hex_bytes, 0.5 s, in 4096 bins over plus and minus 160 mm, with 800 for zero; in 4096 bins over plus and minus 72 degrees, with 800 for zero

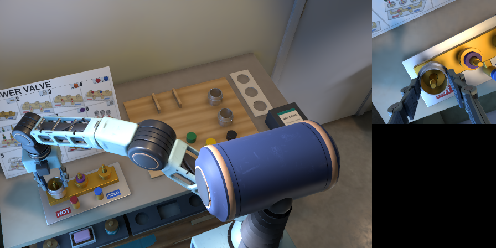R -361 1099 599, 1 100 0, 97 -1 23, 51. Base. Camera 1193, 4 79 61, 100 -5 0

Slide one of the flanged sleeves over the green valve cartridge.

7FF7FF8278008008008AE800800800
